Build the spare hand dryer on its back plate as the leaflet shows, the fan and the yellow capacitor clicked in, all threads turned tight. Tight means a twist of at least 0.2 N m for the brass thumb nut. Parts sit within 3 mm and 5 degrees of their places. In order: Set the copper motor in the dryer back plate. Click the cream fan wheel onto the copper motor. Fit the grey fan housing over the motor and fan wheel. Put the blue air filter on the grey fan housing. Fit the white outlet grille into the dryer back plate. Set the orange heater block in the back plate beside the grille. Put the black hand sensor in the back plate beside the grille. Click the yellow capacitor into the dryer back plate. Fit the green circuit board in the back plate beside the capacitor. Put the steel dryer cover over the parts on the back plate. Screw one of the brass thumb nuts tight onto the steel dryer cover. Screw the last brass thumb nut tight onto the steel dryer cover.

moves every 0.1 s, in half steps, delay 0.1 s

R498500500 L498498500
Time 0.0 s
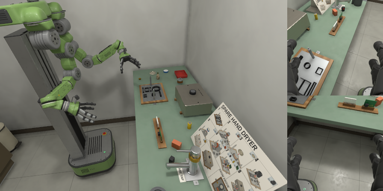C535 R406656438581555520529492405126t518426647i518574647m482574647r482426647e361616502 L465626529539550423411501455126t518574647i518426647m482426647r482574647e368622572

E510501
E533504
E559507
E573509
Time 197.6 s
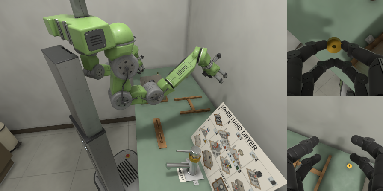C535 R604619460562571533547500412054t518465647i518535646m482535646r482465647e502612416 L479667595516595526572507431019t519515646i518481645m482495645r482504645e429620514

L545450430474534522500
L551466426465532530500
L550482424467528527500
L543496426476522519500
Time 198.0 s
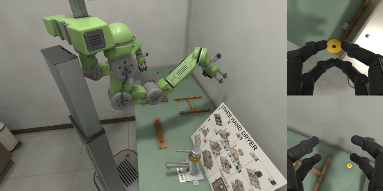C535 R604619460562571533547500412054t518465647i518535646m482535646r482465647e502612417 L488656580510599512553505415019t519515646i518481645m482495645r482504645e435612514

L527512442485516511500
L514526465
L504524485497504500500
L501512496
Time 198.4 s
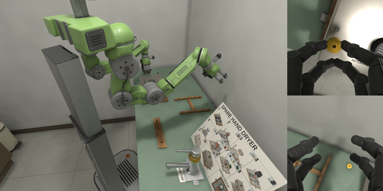C535 R604619460562571533547500412054t518465647i518535646m482535646r482465647e502612416 L495659567500600500542500409019t519515646i518481645m482495645r482504645e441609513

hold
hold
hold
hold
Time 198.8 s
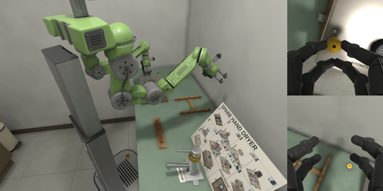C535 R604619460562571533547500412054t518465647i518535646m482535646r482465647e502612417 L495660567500600500541499409019t519515646i518481645m482495645r482504645e441609513

hold
L496496499
hold
L497498500
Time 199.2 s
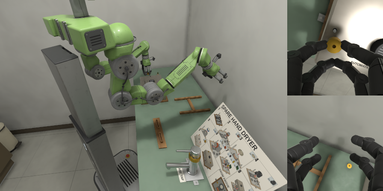C535 R604619460562571533547500412054t518465647i518535646m482535646r482465647e502612416 L495660567501600500541499409019t519515646i518481645m482495645r482504645e440609513

hold
hold
L506504502
L515508504502500501500
L519510505
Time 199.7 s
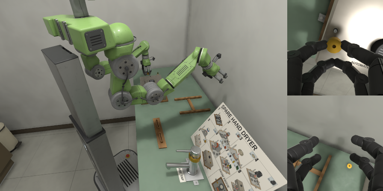C535 R604619460562571533547500412054t518465647i518535646m482535646r482465647e502612417 L496661568500600500542499409019t519515646i518481645m482495645r482504645e442609514

L516508506
L510506503
L507504501
L503506500
